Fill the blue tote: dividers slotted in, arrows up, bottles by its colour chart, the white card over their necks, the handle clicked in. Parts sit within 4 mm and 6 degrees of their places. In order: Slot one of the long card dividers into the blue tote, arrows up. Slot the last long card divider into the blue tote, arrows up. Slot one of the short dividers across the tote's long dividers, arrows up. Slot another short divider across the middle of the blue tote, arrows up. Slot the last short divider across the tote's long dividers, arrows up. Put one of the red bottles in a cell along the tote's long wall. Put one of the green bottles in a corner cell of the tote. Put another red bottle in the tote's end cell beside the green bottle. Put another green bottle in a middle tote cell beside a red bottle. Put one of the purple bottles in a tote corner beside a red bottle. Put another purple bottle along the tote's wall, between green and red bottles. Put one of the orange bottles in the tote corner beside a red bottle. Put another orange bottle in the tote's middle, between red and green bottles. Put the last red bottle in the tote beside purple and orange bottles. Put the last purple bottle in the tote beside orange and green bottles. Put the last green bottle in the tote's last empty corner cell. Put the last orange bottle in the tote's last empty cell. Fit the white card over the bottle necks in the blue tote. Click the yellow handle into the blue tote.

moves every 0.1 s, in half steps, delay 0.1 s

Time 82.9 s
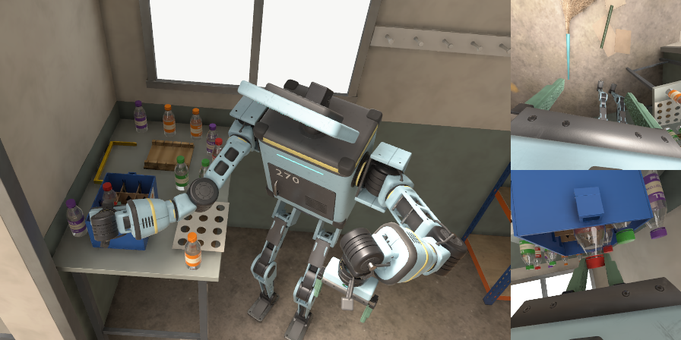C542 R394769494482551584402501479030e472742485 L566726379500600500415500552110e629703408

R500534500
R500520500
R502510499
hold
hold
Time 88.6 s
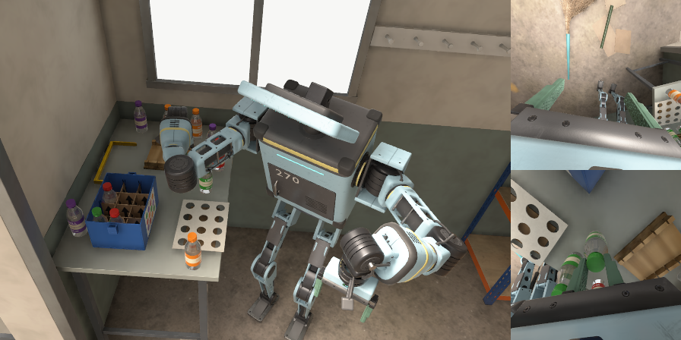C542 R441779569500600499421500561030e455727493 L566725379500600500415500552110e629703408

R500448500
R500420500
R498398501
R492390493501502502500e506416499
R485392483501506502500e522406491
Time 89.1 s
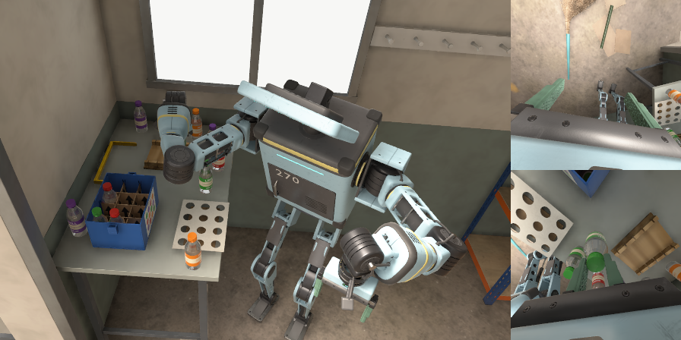C542 R441756569500600500421500562030e455712493 L566725379500600500415500552110e629703408

R467406465500512500500e537418484
R449424447500516500500e542440481
R433448433500520500500e546452479
R424468424499524503500e536476482
R422478421499526503500e531478486
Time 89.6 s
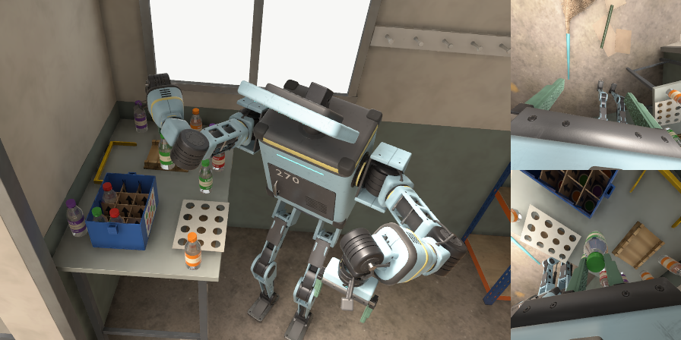C542 R428738556500600500431500572030e463698489 L566726379500600500415500552110e629703408

R422484421500526500500e519486493
R421482419500526500500e509484500
R422486421498526501500e501480506
R424486424498526501500e493490508
R431484430498524501500e481502512
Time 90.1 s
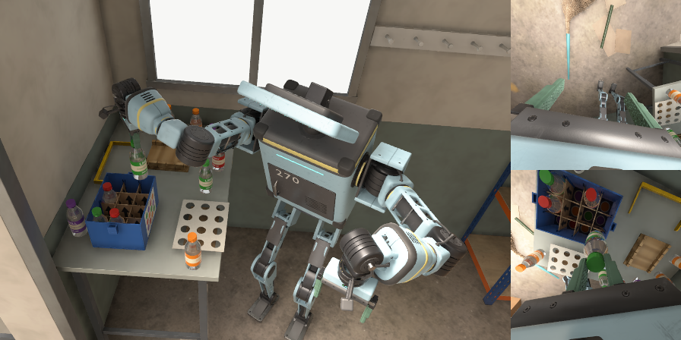C542 R404733532500600500453500588030e467693488 L566726379500600500415500552110e629703408

R445490445498518501500e483502511
R460494462498512501500e488494511
R479496481e495492507
R495500494500502500500e499494503
hold
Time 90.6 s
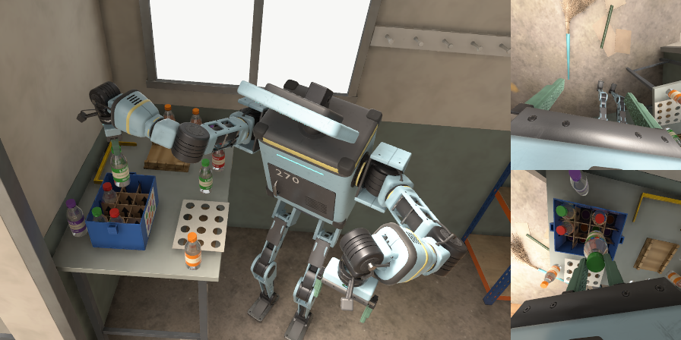C542 R395731523499600499462501592030e464693491 L566725379500600500415500552110e629703408

hold
R501520502
R501546502
R502562499
R502564499
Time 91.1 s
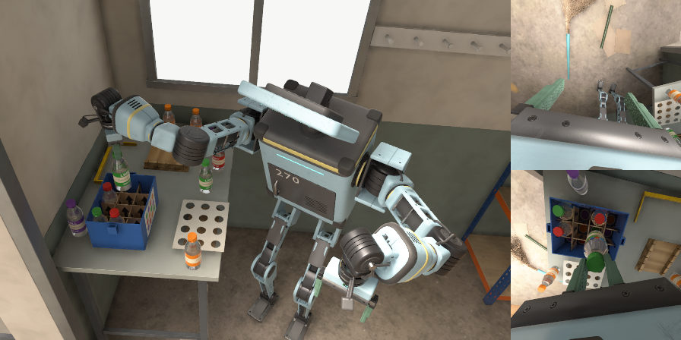C542 R395740523499600499462501592030e465697489 L566725379500600500415500552110e629703408

R500558500
R500550500
R500540500
R501536502
R501544502
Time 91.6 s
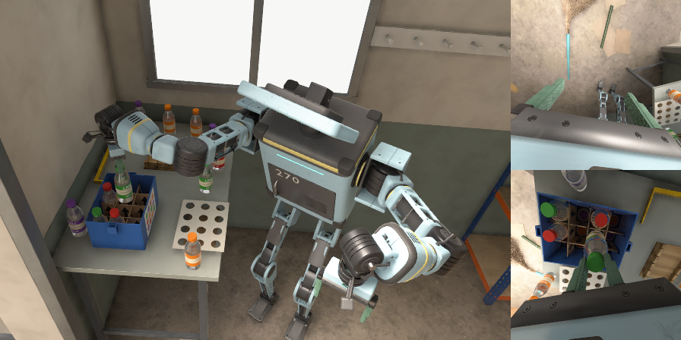C542 R395753523499600499462501592030e464703487 L566725379500600500415500552110e629703408

R502556499
R502566499
R500570500
R500564500
R500550500
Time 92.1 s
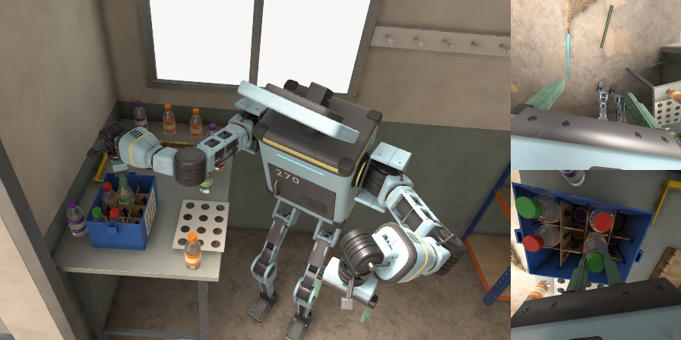C542 R395772523499600499462501592030e464714486 L566726379500600500415500552110e629703408

R503534501
R501520502e500504500
hold
hold
R500500500500500500514
